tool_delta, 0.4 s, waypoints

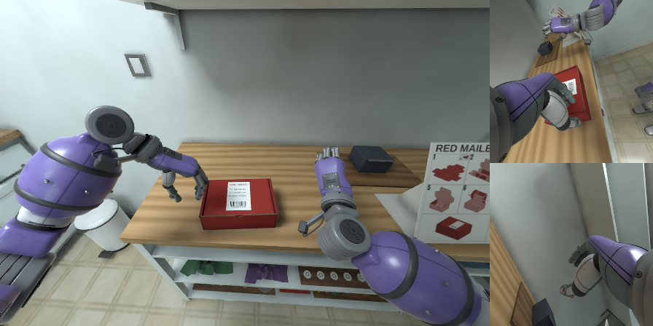R 247 311 360, 55 41 73, -27 -74 62, 52, tips 15 14 124, 21 80 125, 4 80 125, -13 81 122. L -149 335 277, -3 99 -11, -95 -6 -30, 33, tips 15 -23 125, 21 -71 125, 4 -71 126, -13 -72 122. Base. Head -3 39. Camera 501, 0 63 78, 100 0 0

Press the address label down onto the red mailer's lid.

R500500499500500500499t500500500i500499500m500499500r500499500 L495543485501500500516t500510500i500491500m500491500r500491500 B500499499 E500500
